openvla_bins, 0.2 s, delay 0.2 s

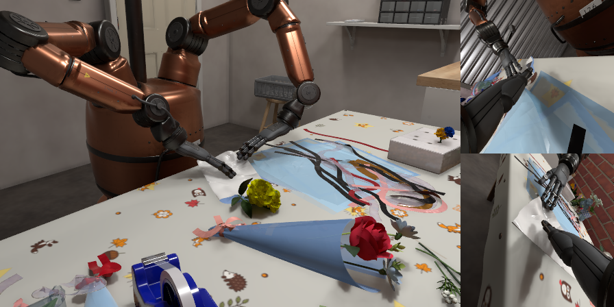R -82 68 984, 0 94 35, 99 -4 10, 25, tips 47 87 62, 23 121 81, 3 130 83, -15 122 82. L 96 17 1092, -11 95 30, 86 -6 50, 25, tips 46 -87 62, 22 -120 81, 4 -129 85, -15 -121 82. Camera 1148, 1 -94 -35

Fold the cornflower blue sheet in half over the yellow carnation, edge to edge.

127 128 128 128 128 128 75 128 128 128 128 128 128 127 127 129 128 128 128 128 128 128 128 128 128 77 128 128 128 128 128 128 128 128 128 128 128 128
